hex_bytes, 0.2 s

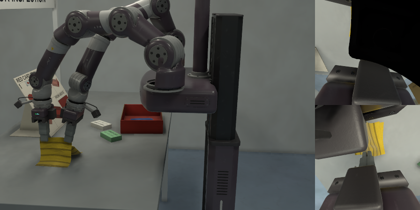R -327 490 1322, -24 97 3, 13 0 99, 3. L -420 491 1331, 0 100 0, -13 0 -99, 2. Base. Camera 580, 0 26 97, 100 -1 0

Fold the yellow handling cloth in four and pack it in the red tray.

8077FC7D9800800800F478048047D9800800800F50800800800
